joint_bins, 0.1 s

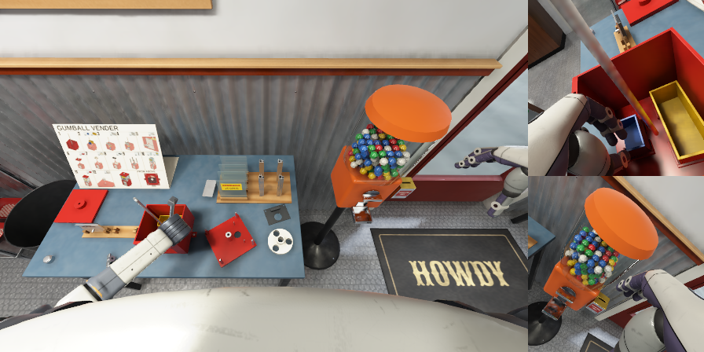R joints -39 57 60 133 72 -83 13, 353 -452 481, 0 0 -100, 100 0 0, 96, tips 15 -12 123, 21 106 124, 4 106 125, -13 107 122, -28 104 102. L joints 0 36 -37 93 1 -91 140, 364 357 67, 15 -4 -99, 17 -98 6, 12, tips 15 -33 124, 24 -60 126, 6 -60 125, -10 -40 66, -21 -39 59. Torso joints 945. Base. Head 0 56. Camera 121 0 865, 56 0 -83, 0 -100 0

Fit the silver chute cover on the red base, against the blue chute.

128 128 128 128 128 128 128 255 128 128 128 128 128 128 128 128 128 128 128 128 128 128 128 127 132 131 138 131 121 127 32 128 128 128 128 128 128 128 128 128 128 128 128 128 128 128 128 128 128 128 128 128
